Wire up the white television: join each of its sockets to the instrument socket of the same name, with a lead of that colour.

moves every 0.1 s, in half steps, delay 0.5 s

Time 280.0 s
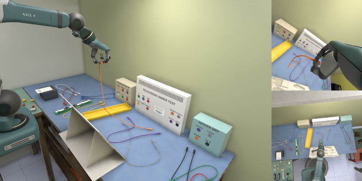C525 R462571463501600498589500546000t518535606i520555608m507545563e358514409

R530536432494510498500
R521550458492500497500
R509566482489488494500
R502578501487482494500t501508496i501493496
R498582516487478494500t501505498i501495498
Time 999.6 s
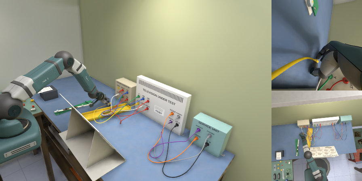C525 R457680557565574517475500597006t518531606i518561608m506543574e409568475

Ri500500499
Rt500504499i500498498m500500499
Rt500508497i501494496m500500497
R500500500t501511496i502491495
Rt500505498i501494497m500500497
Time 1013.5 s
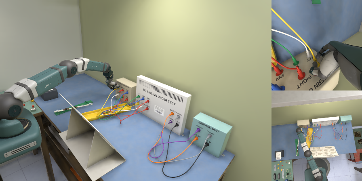C525 R470654576576563517440557556009t519530606i519564608m507544565e410578478

R501500498500500500500m500500501
hold
Rt500505500i501495500
R500498497
R499498494i501495500
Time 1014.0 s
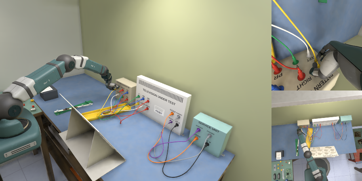C525 R470655575578557524440558556010t518530606i517565608m507543573e410573476

R499498494t499497500i500495500
R501498498i500495500
Rt500497500i501495500
Rt500501499i500498499
Rt501507497i501495496m500500499
R500498503t501513494i502490492m500500497
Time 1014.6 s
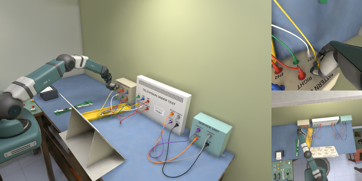C525 R470654575578557524441558556003t518534607i519559608m507543574e410572476

Rt502516492i503486490
R498496503m500500497
R501496506t501516492i503483490m500500497
R507498508i503483489m500500497
R511498509m500500497
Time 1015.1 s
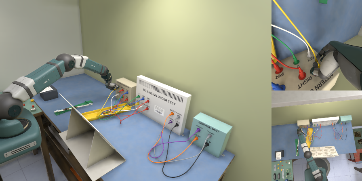C525 R470654575578557524441558556001t518533605i519555607m507543573e410572476

R514498508
R515498510500502500500t501516491m500500497
R515498510
R514498508
R512496507m500501498
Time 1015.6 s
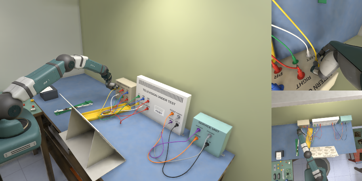C525 R470654576578557524441558555000t519534606i519555608m507543568e410573477

R511496506
hold
hold
R506500502t500508496i502491495
R502502501t500499500i500499500
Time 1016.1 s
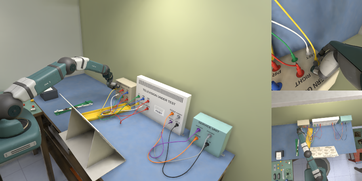C525 R472654577578557524441558556000t519535606i519556608m507543565e411577477

R500502500t500498500i499502500
R498502499500500500500t500495502i499504500
R492496497t499491501i498511499m500499503
R485488496500498500500t498493501i498511499m500500506
R480482497t498498500i499506500m500500506
R481482498500498500500m500500506
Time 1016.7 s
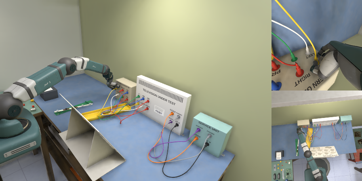C525 R472654578579557524441558556001t520534605i520556608m507544563e411577477

R484484498500498500500m500500505
R484486498500498500500i500499500
R488492499
Rm500500501
hold
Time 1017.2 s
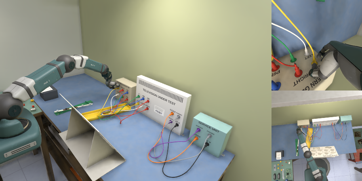C525 R469651577578557525440558555014t518527607i517567608m507544569e409571476

hold
R487482490500498500500
R473464479
R466450468499502504500
R466446463500508510500
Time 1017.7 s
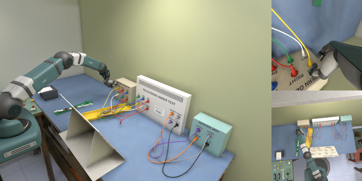C525 R466649577578557526440558555012t518528607i517566608m507544574e407569476

R467452458499516514500
R465460454500524520500
R463464453498528522500
R463466453498528522500
R463468453498528522500
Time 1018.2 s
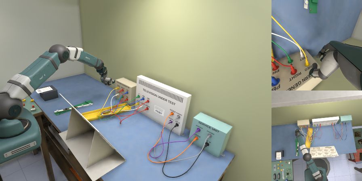C525 R459639571577559525439556556012t518528607i517566608m507544574e403555471

R463468453498528522500
R468470457498526519500
R473476463498522516500
R485486480498514509500
hold
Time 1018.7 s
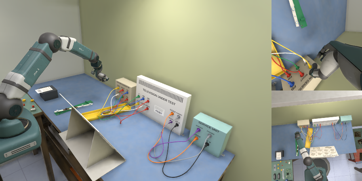C525 R449630557568573506445545570012t517528607i517566608m507544574e398542462

hold
R501500498
hold
Rt500499501i500501502m499500501
Rt501493509i499509511m499501512
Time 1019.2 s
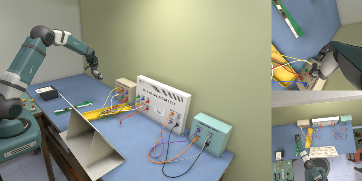C525 R443625549560580495452540578012t517528607i517566608m507544574e395536456

Rt500482517i500524517m498511533
Rt499469515i502532513m498541546
Rt498470508i504525505m499554538
Rt499478500i504512500m500545517
Rt498490499i503506499m500524502
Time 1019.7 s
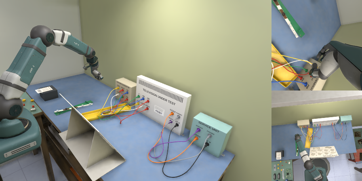C525 R443625549560580495452540578015t518526609i517569612m506543577e396536456

Rt499496499i501504499m500513499
hold
hold
B496500500
B483500500
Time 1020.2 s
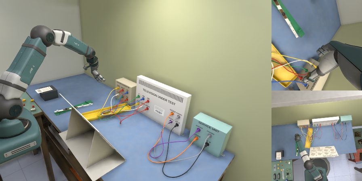C525 R443625549560580495452540578096t516489623i521603625m504599626e396536456

R498498499 B469500500
B460500501
B463500501
B475500500
hold
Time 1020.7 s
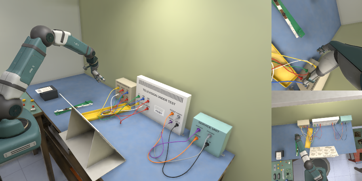C525 R442625548559580495452540578096t515488623i521606624m504606625e393536454

hold
hold
hold
hold
hold
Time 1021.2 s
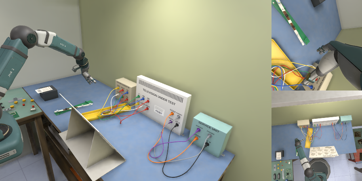C525 R429624537560580495452540578096t515488623i521606624m504606625e382536444

hold
hold
R500496490501510506500t500503501i500497501m500496500
R502494478501522511500t500511501i500488501m500488500
R502492471502530514500m500488500
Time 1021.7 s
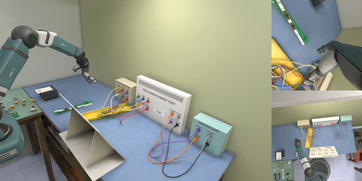C525 R430625537560580495452540578096t515488623i521606624m504606625e383536444

R502492468500532516500t500513500i500488500m500488500
R502492468500534516500t499511500i500489500m500488500
R503492467502534514500t499513500i500488500m500488500
R502492466502534514500t500512500i500488500m500488500
R502492466502534514500t501509500i500496500m500498500
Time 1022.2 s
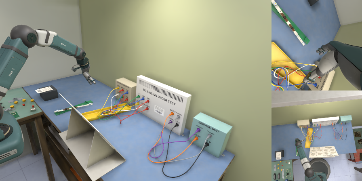C525 R430624533553584488461537584084t516497625i521595626m504596625e383534442

R502492468502536514500t500502500i500496500m500496500
R503492467502536514500t500502500i500497500
R503492467502534514500t501513498i500489499m500493499
R502490468500534513500t500504500i500497500m500499500
R502490468500534513500t500498500i500502500
